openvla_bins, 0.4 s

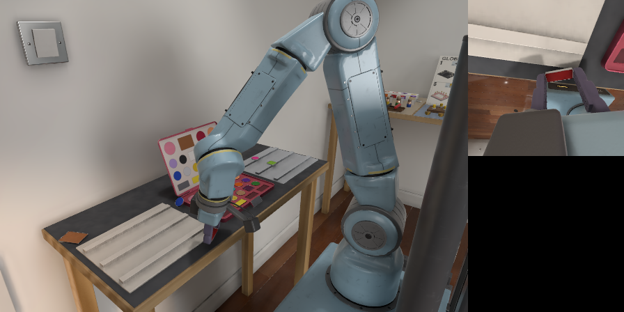R -54 172 676, -14 86 48, 31 -43 85, 39. Camera 441, -1 -92 -38

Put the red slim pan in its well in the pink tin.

150 95 162 118 150 130 131
